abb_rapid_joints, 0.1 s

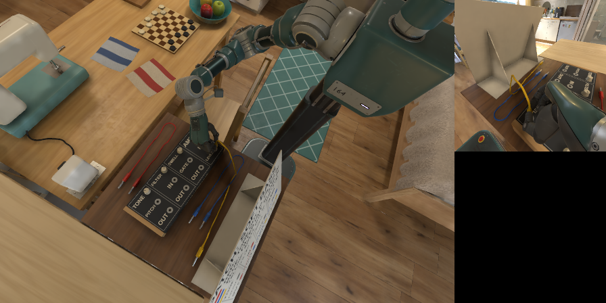R joints -27 36 24 114 86 -74 -17, 326 -250 87, -21 54 -81, 93 37 1, 2, tips 18 33 107, 18 58 108, 7 43 73, -10 40 65, -21 39 59. Torso joints 764. Base. Camera 616 -125 796, -38 -10 -92, -55 83 13
MoveAbsJ [-26.6,36.0,23.6,114.3,86.2,-73.8,-16.5], vmax, fine, tool0;
g_MoveTo 1.9;
Set_thumb [17.6,33.4,106.6];
Set_index [18.3,57.6,108.3];
Set_middle [6.5,43.2,73.2];
Set_ring [-9.6,40.1,65.2];
Set_little [-21.4,39.4,58.9];
Set_torso [764.4];
Set_base [0.0,0.0,0.0];

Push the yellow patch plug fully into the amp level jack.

MoveAbsJ [-26.5,35.8,23.3,113.8,86.1,-73.6,-17.0], vmax, fine, tool0;
g_MoveTo 0.4;
Set_thumb [19.5,50.5,95.8];
Set_index [22.3,41.6,96.6];
Set_middle [6.5,43.2,70.8];
Set_ring [-9.6,40.1,62.9];
Set_little [-20.9,39.4,56.4];
Set_base [-0.1,0.1,0.0];
